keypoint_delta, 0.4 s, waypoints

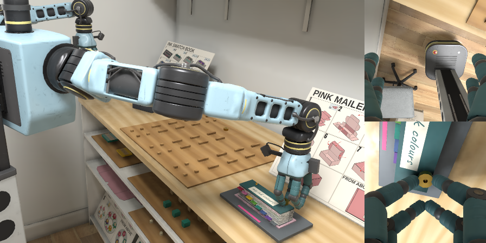R 285 473 706, 5 100 -6, 68 1 74, 14, tips 18 -15 130, 19 16 131, -19 6 127, -19 -7 127. L -363 301 1320, 0 100 0, 79 0 -62, 112, tips 19 66 131, 19 -66 131, -19 -66 131, -19 66 131. Base. Camera 538, 1 36 93, 100 -4 0

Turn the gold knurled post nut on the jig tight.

R498500499505500510492500483t500509497i500485494m500495498r500505498 L500500500500500500500500500 B500500500
